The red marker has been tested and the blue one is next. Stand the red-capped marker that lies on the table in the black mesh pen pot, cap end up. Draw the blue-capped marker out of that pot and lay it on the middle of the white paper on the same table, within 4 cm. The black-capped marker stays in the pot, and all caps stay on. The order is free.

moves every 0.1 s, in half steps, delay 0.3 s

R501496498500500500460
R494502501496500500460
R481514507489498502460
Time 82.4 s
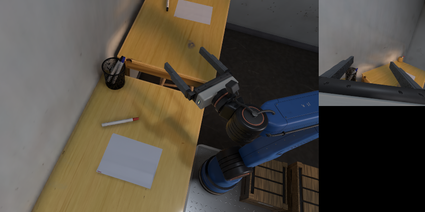C560 R534637377447507584584500554128

R462532518477496502500
R441548529465494503460
R424560537456494502460
R416566542451494502460
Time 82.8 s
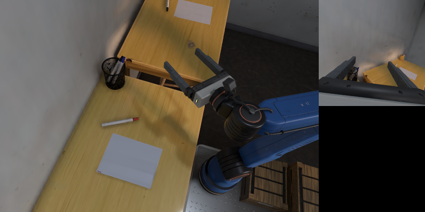C560 R532639379446511583584503554098

R414570542450496501479
R414572542451498499500
R415572543453500499500
R420570544459500497500
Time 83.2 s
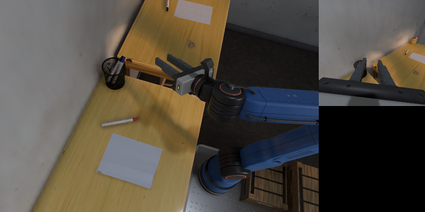C560 R516652387443534574582521554029

R428568542467502496500
R439564539476502497500
R453554532485502498500
R470536524
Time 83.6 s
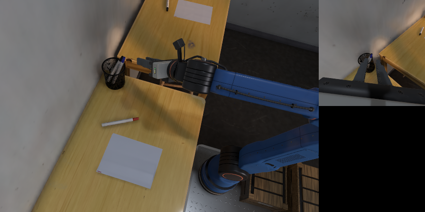C560 R500667396443556561582535545028

R485520512
R495506504
hold
hold
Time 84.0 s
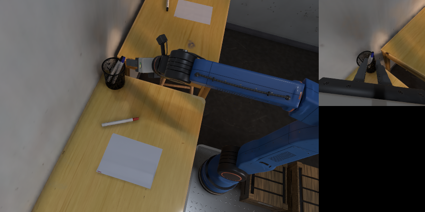C560 R491677403445562556583537540028

hold
hold
R502494497
R502492497
R502492497
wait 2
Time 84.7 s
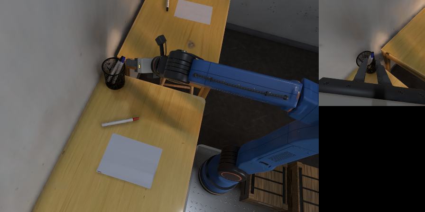C560 R490678403445562556583538541028

R498502503499500502500
R492508512
R482522524498500503500
R474528533497500505500
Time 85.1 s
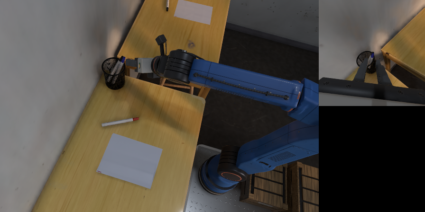C560 R491677403445562556583538541028

R471532534497500505500
R474526529
R479520522
R482516517
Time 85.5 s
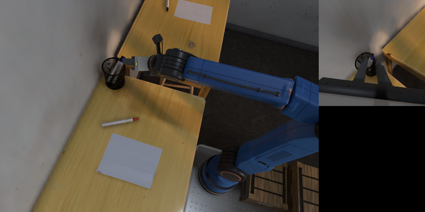C560 R486682408443562555582540540028

R489510510
R494504506
hold
hold
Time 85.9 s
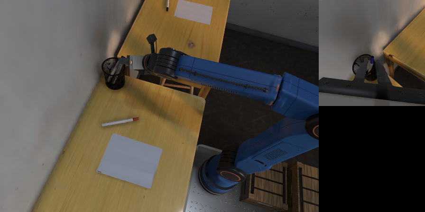C560 R482687413443562554582541540028

hold
R501496498500500500472
hold
hold
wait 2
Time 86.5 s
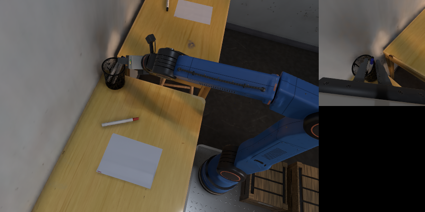C560 R481688414443561554582541540028

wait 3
R503488499
R504478500
R510452504
R513426506
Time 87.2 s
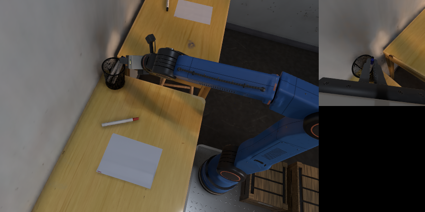C560 R481688414443562554582541540011

R519404507
R519400507
R518402509
R515410510
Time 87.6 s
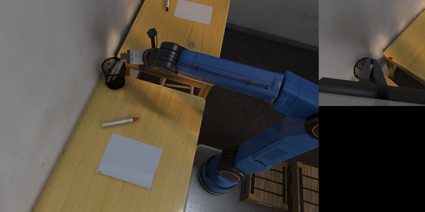C560 R483680415443562554582541540011

R513432506
R510454504
R504476500
R503490499
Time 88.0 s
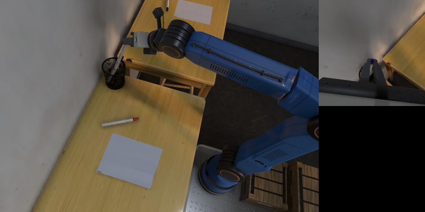C560 R486662417443562554582541540011

hold
hold
hold
R502480494491502506500
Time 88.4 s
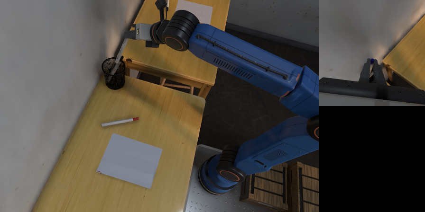C560 R487656417443562554582541540011

R502470485481506514500
R509482453463512524500
R517512418450516530500
R522538391440518531500
R526556381438518527500
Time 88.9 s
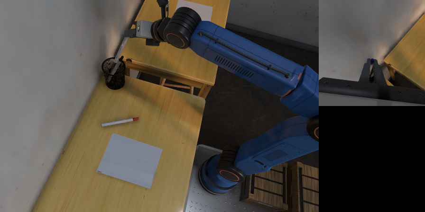C560 R487653417441562552581547536011

R528568378436520523500
R529570376434520517500
R529568376433520512500
R529568376434520507500
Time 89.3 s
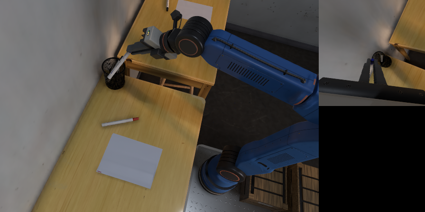C560 R491660398433565536571570504011

R529568376436522504500
R529570376436524500500
R531570377437524495500
R533570378437524491500
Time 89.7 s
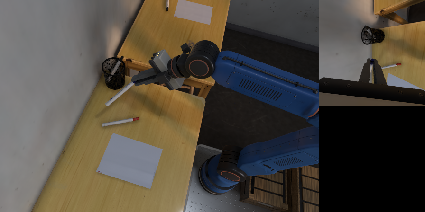C560 R496674374430569516560570462011

R534568377440524486500
R533568378443524482500
R531572389448524481500
R528574404455522481500
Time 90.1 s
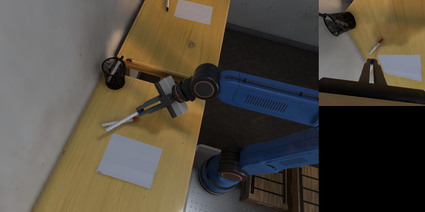C560 R502689350432573497551545427011

R521574430469516485500
R514570456480508490500
R507556481
R504540493
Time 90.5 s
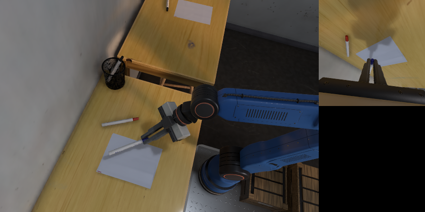C560 R507704329439577482539510409011

R501522498
R501510498500500500517
hold
hold
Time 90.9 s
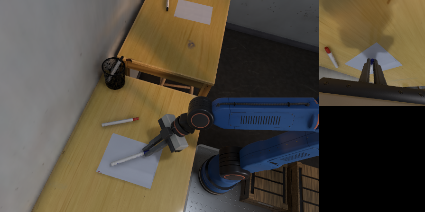C560 R509716323441578477536500407011

hold
hold
R501498498
hold
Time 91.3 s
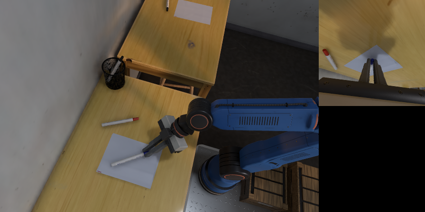C560 R509717323441578477536500407011

hold
hold
R504482500
R508464503500500500514
R511434512
